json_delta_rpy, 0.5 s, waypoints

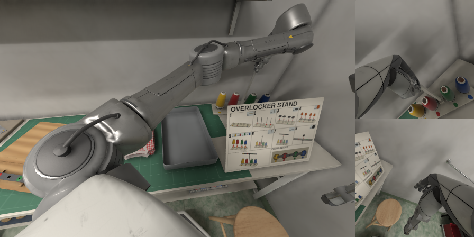R 350 -163 322, 0 0 -100, 54 -84 0, 104, tips 9 -10 133, 25 112 135, 7 113 135, -11 113 131. L 875 119 297, 3 2 -100, -83 -56 -4, 4, tips 16 -37 134, 18 -64 135, 7 -49 68, -11 -46 60. Base. Camera 120 50 547, 56 45 -70, 62 -78 0

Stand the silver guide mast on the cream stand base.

{"right": {"position": {"x": -0.1, "y": 0.1, "z": 0.0}, "rotation": {"roll": -0.1, "pitch": 0.0, "yaw": 0.0}, "thumb": {"thumb_x": 0.0, "thumb_y": 0.1, "thumb_z": 0.0}, "index": {"index_x": 0.0, "index_y": -0.1, "index_z": 0.0}, "middle": {"middle_x": 0.0, "middle_y": -0.1, "middle_z": 0.0}, "ring": {"ring_x": 0.0, "ring_y": -0.1, "ring_z": 0.0}}, "left": {"position": {"x": -0.4, "y": -0.2, "z": -5.4}, "rotation": {"roll": 0.5, "pitch": -0.5, "yaw": 2.4}, "grip": 0.00, "thumb": {"thumb_x": 5.0, "thumb_y": -31.0, "thumb_z": -14.0}, "index": {"index_x": 5.0, "index_y": 32.1, "index_z": -16.1}, "middle": {"middle_x": 0.0, "middle_y": 0.0, "middle_z": -0.1}, "ring": {"ring_x": 0.0, "ring_y": 0.8, "ring_z": 0.7}}}
